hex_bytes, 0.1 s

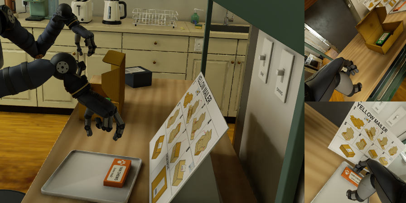R -117 452 915, 0 100 1, 99 0 -10, 61, tips 15 9 124, 23 85 125, 6 85 125, -10 40 66, -21 39 59. L -301 401 1670, 8 100 -3, -93 9 35, 30, tips 15 -24 124, 24 -70 125, 6 -70 125, -10 -40 66, -21 -39 60. Base. Camera 1425, 2 35 94, 100 -5 0

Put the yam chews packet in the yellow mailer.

76E8CC82880B7EB8405E5800800800800800800800800800800800800800800800800800800800800800AEE800800800800800800800800800800800800800800800800800800
